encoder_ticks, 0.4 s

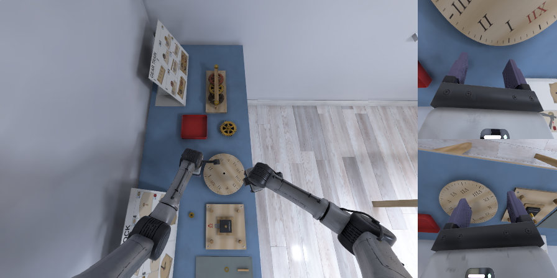R joints 16 36 -62 98 31 -76 -52, 334 -198 133, 1 -2 -100, -96 -30 0, 71. L joints 10 -7 -19 62 3 -73 99, 414 54 65, -2 -10 -99, -98 17 0, 70. Torso joints 700. Base. Head 0 69. Camera 216 0 983, 36 0 -93, 0 -100 0
2228,2463,1345,3165,2399,1188,1451,71,2162,1971,1834,2754,2080,1220,3174,70,700,0,0,2048,2049,2831

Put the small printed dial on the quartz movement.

2196,2408,1436,2992,2449,1319,1555,71,2162,1971,1834,2753,2080,1220,3174,70,700,0,0,2048,2049,2831
